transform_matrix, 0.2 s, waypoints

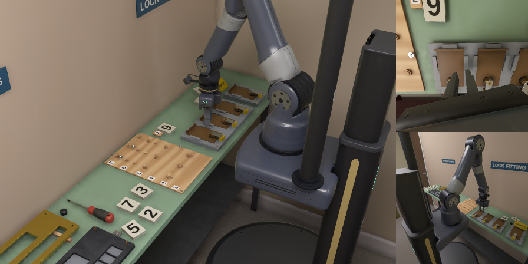R 366 -76 55, -1 0 -100, 26 -97 0, 18. Base. Camera -260 1253 1008, 37 -74 -57, -89 -46 2
matrix: 0.966 0.258 -0.012 0.366 0.258 -0.966 -0.002 -0.076 -0.012 -0.001 -1.000 0.055; gripper: 0.018
base: 0.000 0.000 0.000

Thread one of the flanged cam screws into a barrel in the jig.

matrix: 0.946 0.324 -0.007 0.383 0.324 -0.946 -0.001 -0.026 -0.007 -0.001 -1.000 0.054
